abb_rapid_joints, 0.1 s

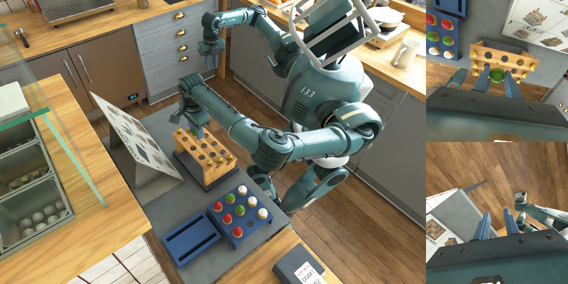R joints 112 88 -95 121 -81 104 -60, 332 -394 218, 1 0 -100, -100 -7 -1, 29. L joints 108 14 -94 78 107 -94 88, 487 22 252, 0 0 -100, 40 -92 0, 32. Torso joints 414. Base. Camera 574 653 966, -14 -62 -77, -97 24 -1
T_ROB_R: MoveAbsJ [112.3,88.3,-95.2,120.8,-80.8,103.8,-60.2], vmax, fine, tool0;
T_ROB_R: g_MoveTo 29.0;
T_ROB_L: MoveAbsJ [108.0,13.5,-93.9,77.8,107.2,-94.3,87.9], vmax, fine, tool0;
T_ROB_L: g_MoveTo 32.3;
Set_torso [414.3];
Set_base [0.0,0.0,0.0];

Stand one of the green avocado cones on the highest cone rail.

T_ROB_R: MoveAbsJ [112.3,88.3,-95.2,120.8,-80.7,103.8,-60.2], vmax, fine, tool0;
T_ROB_L: MoveAbsJ [107.9,4.0,-94.4,65.3,107.4,-94.5,84.9], vmax, fine, tool0;
T_ROB_L: g_MoveTo 31.0;
Set_base [0.1,0.0,0.0];
